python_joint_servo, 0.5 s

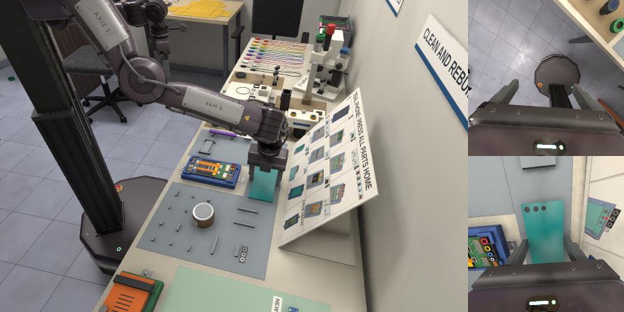R joints 22 30 -7 48 -58 -54 -10, 484 -408 17, 0 0 -100, 85 -53 0, 72. L joints -32 12 -18 130 1 -97 21, 268 148 163, 0 0 -100, 0 -100 0, 110. Torso joints 872. Base. Camera 200 -932 652, 24 70 -68, 95 -31 2
right.servo_j([0.385, 0.517, -0.123, 0.832, -1.013, -0.937, -0.179])
right.gripper.move(0.072)
left.servo_j([-0.555, 0.204, -0.314, 2.276, 0.010, -1.688, 0.363])
left.gripper.move(0.110)
torso.move(0.872)
base.move(0.000, 0.000, 0.000)

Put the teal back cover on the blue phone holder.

right.servo_j([0.364, 0.523, -0.075, 0.907, -1.102, -0.983, -0.097])
right.gripper.move(0.069)
left.servo_j([-0.556, 0.204, -0.314, 2.276, 0.010, -1.687, 0.363])
